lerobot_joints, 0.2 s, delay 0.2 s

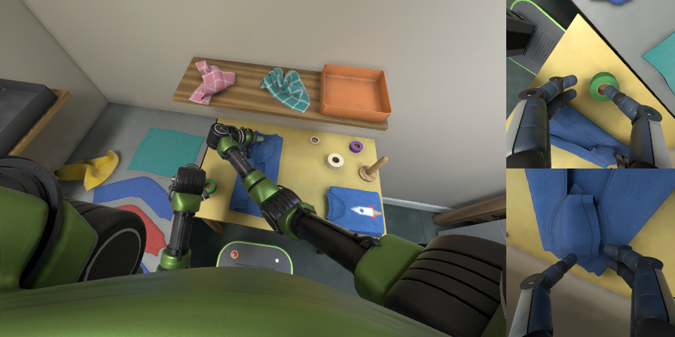R joints -45 33 60 -62 -104 -70, 590 71 63, 35 -24 -91, -28 90 -34, 39, tips 0 -28 146, 12 28 147, -12 28 147. L joints -3 -25 140 -23 -82 -146, 340 249 86, -1 0 -100, 83 56 -1, 39, tips 0 29 145, 12 -28 147, -12 -28 147. Torso joints 595. Base. Camera 96 10 801, 45 6 -89, 13 -99 0
{"right_j1.pos": -44.8, "right_j2.pos": 32.6, "right_j3.pos": 60.4, "right_j4.pos": -61.6, "right_j5.pos": -103.6, "right_j6.pos": -69.6, "right_grip.pos": 31, "right_thumb_x.pos": 0.0, "right_thumb_y.pos": -28.4, "right_thumb_z.pos": 145.8, "right_index_x.pos": 11.5, "right_index_y.pos": 27.7, "right_index_z.pos": 146.6, "right_middle_x.pos": -11.5, "right_middle_y.pos": 27.7, "right_middle_z.pos": 146.7, "left_j1.pos": -3.5, "left_j2.pos": -25.0, "left_j3.pos": 139.8, "left_j4.pos": -23.3, "left_j5.pos": -82.4, "left_j6.pos": -146.0, "left_grip.pos": 31, "left_thumb_x.pos": 0.0, "left_thumb_y.pos": 28.8, "left_thumb_z.pos": 145.3, "left_index_x.pos": 11.5, "left_index_y.pos": -27.5, "left_index_z.pos": 146.5, "left_middle_x.pos": -11.5, "left_middle_y.pos": -28.0, "left_middle_z.pos": 146.8, "t1.pos": 595.3, "forward.pos": 0.0, "left.pos": 0.0, "turn_left.pos": 0.0}

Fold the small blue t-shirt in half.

{"right_j1.pos": -44.7, "right_j2.pos": 19.8, "right_j3.pos": 86.6, "right_j4.pos": -58.6, "right_j5.pos": -106.1, "right_j6.pos": -83.3, "right_grip.pos": 30, "right_thumb_x.pos": 0.0, "right_thumb_y.pos": -27.5, "right_thumb_z.pos": 145.8, "right_index_x.pos": 11.5, "right_index_y.pos": 26.7, "right_index_z.pos": 146.6, "right_middle_x.pos": -11.5, "right_middle_y.pos": 26.8, "right_middle_z.pos": 146.7, "left_j1.pos": -3.5, "left_j2.pos": -24.9, "left_j3.pos": 139.7, "left_j4.pos": -23.3, "left_j5.pos": -82.4, "left_j6.pos": -146.0, "left_grip.pos": 32, "left_thumb_x.pos": 0.0, "left_thumb_y.pos": 29.2, "left_thumb_z.pos": 145.2, "left_index_x.pos": 11.5, "left_index_y.pos": -28.2, "left_index_z.pos": 146.5, "left_middle_x.pos": -11.5, "left_middle_y.pos": -28.1, "left_middle_z.pos": 146.7, "t1.pos": 595.4, "forward.pos": 0.0, "left.pos": 0.1, "turn_left.pos": 0.0}
